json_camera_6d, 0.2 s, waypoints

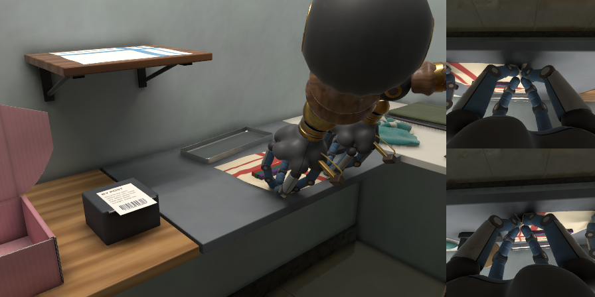R 285 47 1057, -32 69 65, -93 -37 -6, 7, tips 0 -12 178, 17 1 178, 0 14 179, -17 0 179. L 137 87 952, -26 67 69, -18 67 -72, 11, tips 0 15 178, 18 0 179, 0 -16 179, -13 0 179. Base. Camera 432, -1 -94 -34
{"right": {"position": [0.285, 0.047, 1.057], "rotation": [-0.205, 0.622, -0.756, -0.925, -0.374, -0.058], "gripper": 0.007, "thumb": [0.000, -0.012, 0.178], "index": [0.017, 0.001, 0.178], "middle": [0.000, 0.014, 0.179], "ring": [-0.017, 0.000, 0.179]}, "left": {"position": [0.137, 0.087, 0.952], "rotation": [0.949, 0.312, 0.052, -0.181, 0.670, -0.720], "gripper": 0.011, "thumb": [0.000, 0.015, 0.178], "index": [0.018, 0.000, 0.179], "middle": [0.000, -0.016, 0.179], "ring": [-0.013, 0.000, 0.179]}, "base": [0.000, 0.000, 0.000]}

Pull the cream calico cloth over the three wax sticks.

{"right": {"position": [0.284, 0.049, 1.056], "rotation": [-0.205, 0.621, -0.756, -0.925, -0.376, -0.058], "gripper": 0.000, "thumb": [0.000, -0.008, 0.178], "index": [0.013, 0.000, 0.178], "middle": [0.000, 0.009, 0.179], "ring": [-0.012, 0.000, 0.179]}, "left": {"position": [0.141, 0.089, 0.952], "rotation": [0.949, 0.311, 0.052, -0.180, 0.670, -0.720], "gripper": 0.003, "thumb": [0.000, 0.011, 0.179], "index": [0.013, 0.000, 0.179], "middle": [0.000, -0.011, 0.179], "ring": [-0.008, 0.000, 0.179]}, "base": [0.000, 0.000, 0.000]}
